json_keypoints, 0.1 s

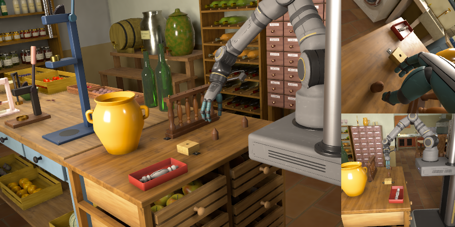R 430 41 88, 1 -5 -100, -1 100 -5, 46, tips 13 10 105, 18 68 105, 3 68 105. Base. Camera -444 978 506, 73 -62 -30, -66 -74 -10
{"arm": {"points": [428.8, 47.7, 207.8, 430.0, 8.3, 89.8, 429.3, 74.2, 86.2], "thumb": [13.0, 9.8, 104.6], "index": [17.7, 68.4, 105.5], "middle": [3.2, 68.5, 105.4]}, "base": [0.0, 0.0, 0.000]}

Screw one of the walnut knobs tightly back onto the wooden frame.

{"arm": {"points": [429.5, 48.0, 199.6, 429.6, 11.1, 81.4, 429.0, 72.0, 78.1], "thumb": [13.0, 12.8, 104.6], "index": [17.7, 66.4, 105.5], "middle": [3.2, 67.5, 105.4]}, "base": [-0.1, -0.1, 0.000]}
